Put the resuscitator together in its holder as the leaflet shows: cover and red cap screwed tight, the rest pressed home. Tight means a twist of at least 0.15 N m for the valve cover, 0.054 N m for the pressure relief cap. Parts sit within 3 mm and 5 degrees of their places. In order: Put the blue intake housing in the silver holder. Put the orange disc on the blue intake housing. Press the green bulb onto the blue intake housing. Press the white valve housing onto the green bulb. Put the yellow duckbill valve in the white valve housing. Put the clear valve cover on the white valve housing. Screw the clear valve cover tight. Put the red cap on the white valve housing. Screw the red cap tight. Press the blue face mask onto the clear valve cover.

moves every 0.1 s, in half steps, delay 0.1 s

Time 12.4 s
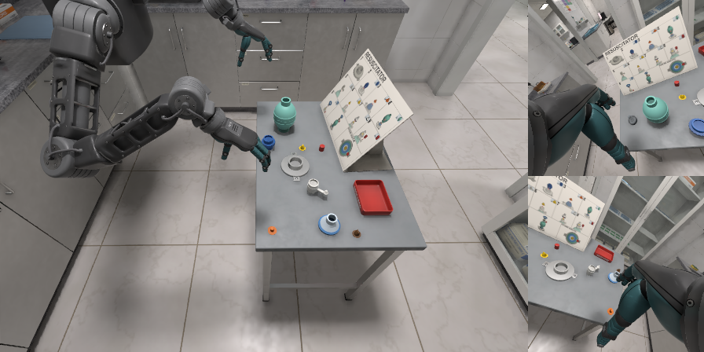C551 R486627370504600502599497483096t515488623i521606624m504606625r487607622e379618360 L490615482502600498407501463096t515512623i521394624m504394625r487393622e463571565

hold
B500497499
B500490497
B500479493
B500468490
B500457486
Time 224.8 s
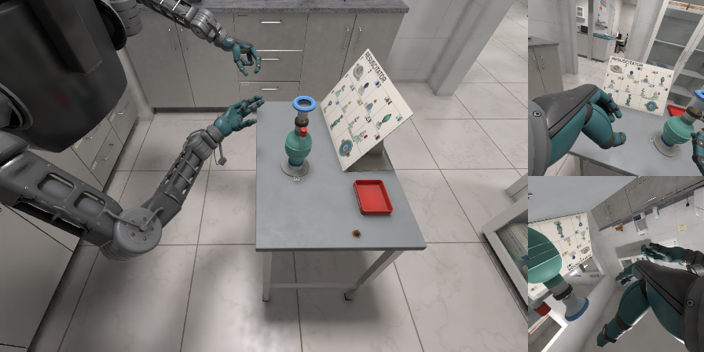C551 R493625417584447491515508599096t515488623i523606624m506606625r490540566e427626313 L486622476535572440413501451028t515475624i524432625m506431625r490460566e366565524

hold
hold
hold
hold
hold
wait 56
done
